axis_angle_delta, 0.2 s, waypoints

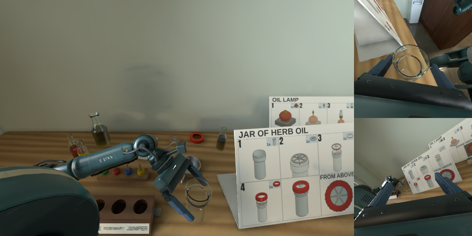R 326 -410 309, 60 80 -7, 72 -57 -39, 110. L 325 105 115, 0 -82 -57, -100 0 1, 100. Base. Head 30 30. Camera 108 45 499, 75 43 -50, 50 -87 0

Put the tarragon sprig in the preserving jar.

right position: 0.0 0.0 0.0
left position: 0.0 1.6 1.5; rotation: 0.52 -0.09 -0.85 0.2
base: 0.0 0.0 0.0
